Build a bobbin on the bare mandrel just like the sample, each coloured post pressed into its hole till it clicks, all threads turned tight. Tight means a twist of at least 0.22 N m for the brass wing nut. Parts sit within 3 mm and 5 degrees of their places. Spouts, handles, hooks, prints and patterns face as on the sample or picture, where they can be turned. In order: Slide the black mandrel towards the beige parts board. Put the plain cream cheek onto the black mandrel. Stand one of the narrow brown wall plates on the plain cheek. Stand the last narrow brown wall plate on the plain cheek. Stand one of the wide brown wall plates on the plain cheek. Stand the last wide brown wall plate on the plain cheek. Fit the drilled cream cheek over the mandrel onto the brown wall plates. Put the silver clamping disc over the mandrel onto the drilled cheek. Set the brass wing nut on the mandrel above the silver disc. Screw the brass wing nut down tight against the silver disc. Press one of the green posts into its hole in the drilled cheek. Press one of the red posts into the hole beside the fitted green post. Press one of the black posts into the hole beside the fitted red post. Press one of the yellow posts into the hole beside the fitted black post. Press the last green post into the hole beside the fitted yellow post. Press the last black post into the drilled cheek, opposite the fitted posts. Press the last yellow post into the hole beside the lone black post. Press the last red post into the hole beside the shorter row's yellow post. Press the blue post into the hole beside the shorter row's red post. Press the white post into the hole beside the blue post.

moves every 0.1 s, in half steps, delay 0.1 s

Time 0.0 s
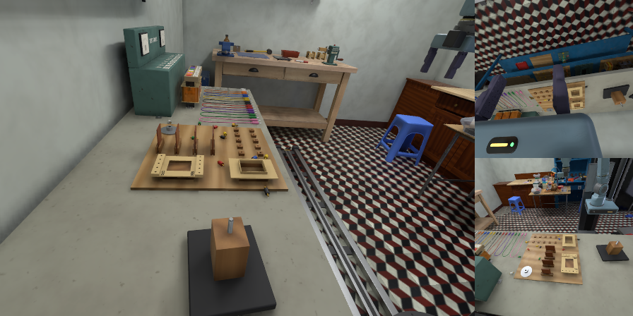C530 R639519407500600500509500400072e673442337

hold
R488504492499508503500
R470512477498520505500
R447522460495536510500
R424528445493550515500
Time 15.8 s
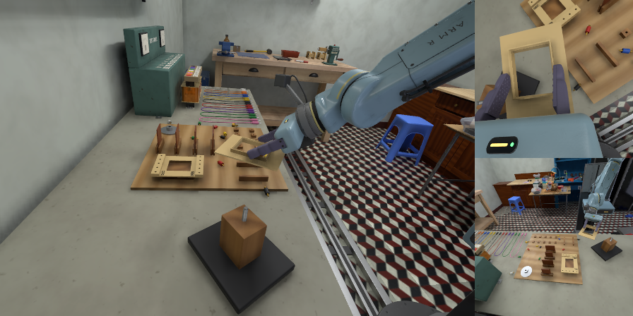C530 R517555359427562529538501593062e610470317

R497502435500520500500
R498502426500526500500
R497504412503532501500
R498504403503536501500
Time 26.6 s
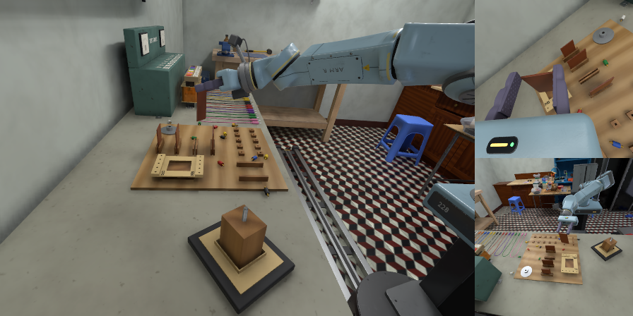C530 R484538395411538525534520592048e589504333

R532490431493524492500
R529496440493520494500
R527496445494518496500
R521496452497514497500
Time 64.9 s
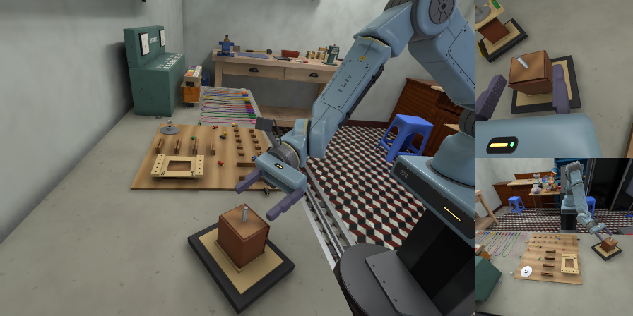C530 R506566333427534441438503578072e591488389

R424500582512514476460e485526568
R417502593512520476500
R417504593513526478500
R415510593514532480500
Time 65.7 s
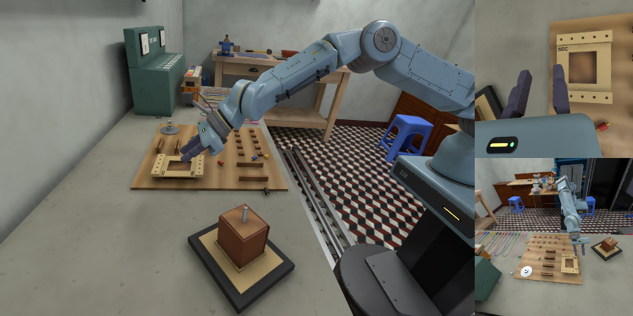C530 R472572371426565481478503597032e582506405

R483542517505516496500
R497526503504506499500
hold
hold
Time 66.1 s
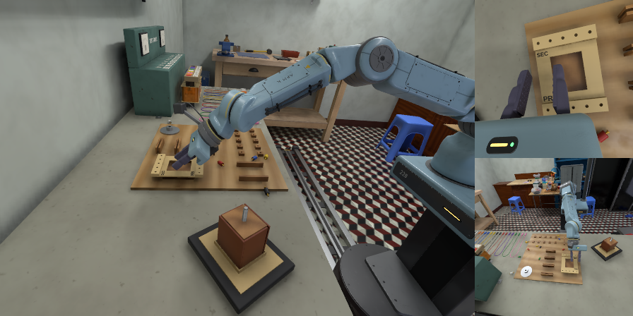C530 R468579375427567492489500599032e579514397

hold
R499518498
R499532496
R499534496498500501500
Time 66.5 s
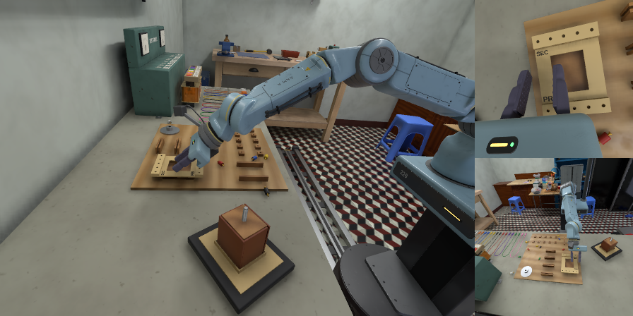C530 R468582375427567492489500599032e579515397

R501524497
R501514497
R500506496
hold
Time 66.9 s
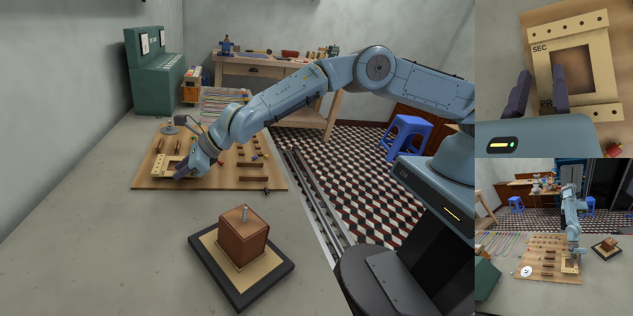C530 R468586374426567492489501599032e578518395

hold
R499498498500500500468
hold
R500500500
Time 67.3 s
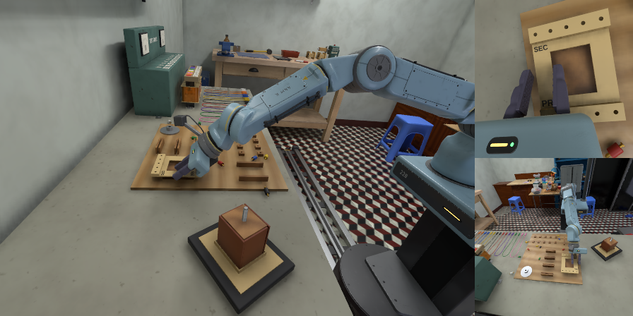C530 R468586374426567492489501599025e578518395

hold
hold
hold
hold
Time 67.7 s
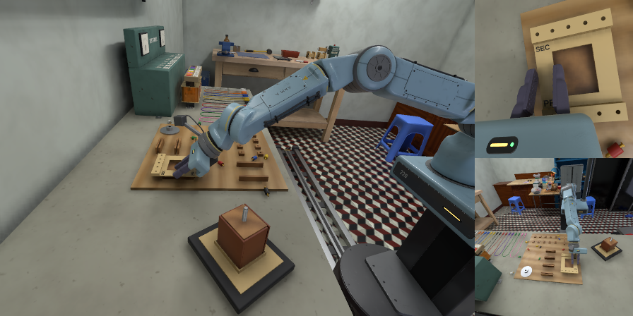C530 R468586374426567492489501599022e578518395

hold
R500482500
R503464497501502497500
R515458488497510486500
R528466477495518474500
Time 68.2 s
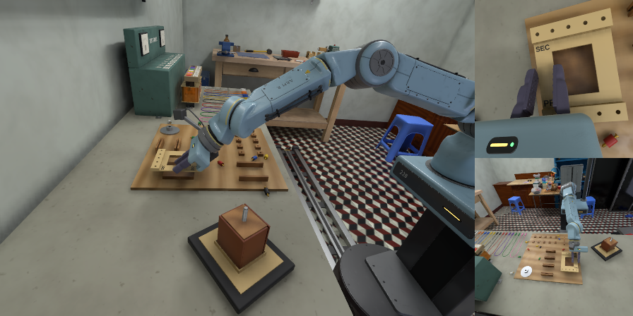C530 R469581373428569493491501600022e579516395

R537468467496526467500e507478457
R546468457499534464500e506486436
R550466451505540466500
R557460447509548473500
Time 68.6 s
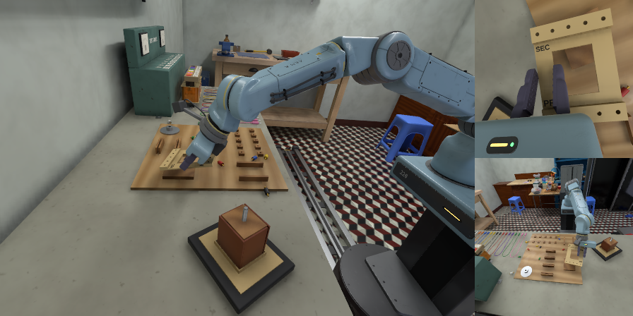C530 R478574365446584505514503599022e581511388

R562454443515552482500
R566446437519556499500
R564444438523558515500
R559446442521554528500e541470416
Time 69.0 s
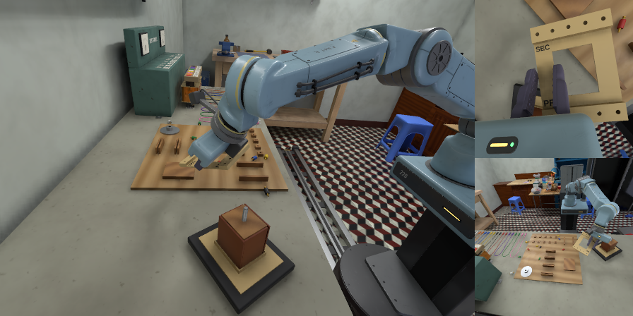C530 R491564353460586533551491586022e585508370

R550454450520546537500e538472435
R537462463515532535500e526480456
R524474472510522526500e517492472
R510488488506512515500e508500486
